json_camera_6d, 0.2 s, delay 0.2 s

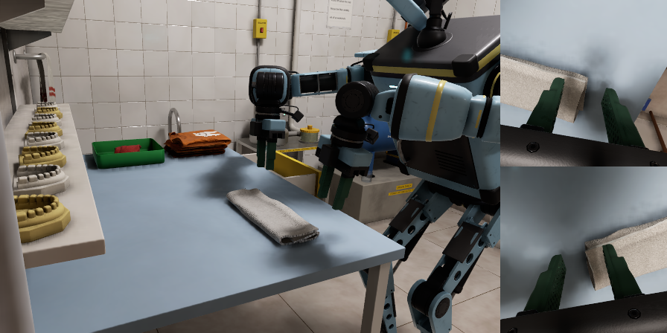R 41 -7 1017, -5 99 14, 43 15 -89, 42. L 167 65 785, -18 92 34, 43 39 -82, 42. Base. Camera 1129, 3 -96 -28
{"right": {"position": [0.041, -0.007, 1.017], "rotation": [0.902, -0.016, 0.432, 0.430, 0.146, -0.891], "gripper": 0.042}, "left": {"position": [0.167, 0.065, 0.785], "rotation": [0.885, -0.005, 0.465, 0.431, 0.387, -0.815], "gripper": 0.042}, "base": [0.000, 0.000, 0.000]}

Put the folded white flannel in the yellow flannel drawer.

{"right": {"position": [0.023, 0.002, 1.007], "rotation": [0.904, -0.001, 0.427, 0.424, 0.134, -0.896], "gripper": 0.042}, "left": {"position": [0.148, 0.075, 0.776], "rotation": [0.883, 0.004, 0.470, 0.430, 0.398, -0.811], "gripper": 0.042}, "base": [0.000, 0.000, 0.000]}
